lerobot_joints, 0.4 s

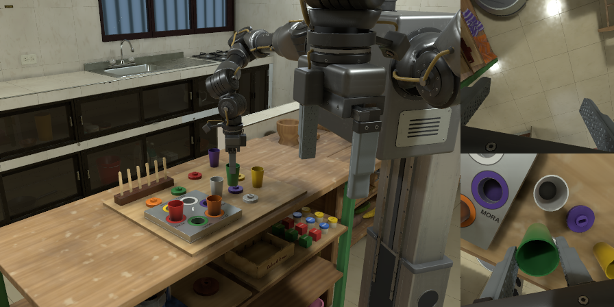R joints 61 81 -96 135 -66 -27 -27, 250 -436 139, 0 0 -100, -26 -96 -1, 45. L joints -11 136 18 124 -63 37 146, 380 423 491, 0 0 -100, 0 100 0, 110. Torso joints 933. Base. Camera 618 836 677, -26 -90 -35, -96 27 0
{"right_j1.pos": 60.7, "right_j2.pos": 81.3, "right_j3.pos": -96.2, "right_j4.pos": 135.0, "right_j5.pos": -66.2, "right_j6.pos": -27.2, "right_j7.pos": -26.8, "right_grip.pos": 41, "left_j1.pos": -11.0, "left_j2.pos": 135.9, "left_j3.pos": 18.5, "left_j4.pos": 123.9, "left_j5.pos": -62.9, "left_j6.pos": 37.2, "left_j7.pos": 145.5, "left_grip.pos": 100, "t1.pos": 932.8, "forward.pos": 0.0, "left.pos": 0.0, "turn_left.pos": 0.0}

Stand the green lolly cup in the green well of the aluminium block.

{"right_j1.pos": 75.9, "right_j2.pos": 64.8, "right_j3.pos": -101.1, "right_j4.pos": 131.9, "right_j5.pos": -75.7, "right_j6.pos": -20.3, "right_j7.pos": -9.7, "right_grip.pos": 37, "left_j1.pos": -10.9, "left_j2.pos": 135.8, "left_j3.pos": 18.3, "left_j4.pos": 123.9, "left_j5.pos": -62.9, "left_j6.pos": 37.2, "left_j7.pos": 145.3, "left_grip.pos": 100, "t1.pos": 932.8, "forward.pos": 0.2, "left.pos": 0.0, "turn_left.pos": 0.0}
